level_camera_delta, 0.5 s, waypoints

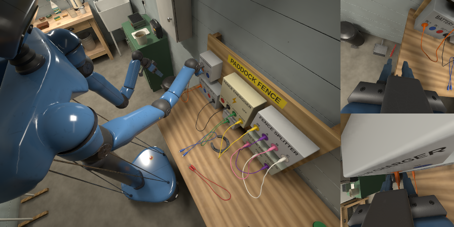R 96 757 844, 29 74 61, 36 50 -78, 30. L -201 801 902, 50 86 10, 47 -18 -87, 30. Base. Camera 1024, -13 83 55, 99 15 0

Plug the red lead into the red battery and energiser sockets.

R459463454507499494495 L508502405458434474512 B500500500
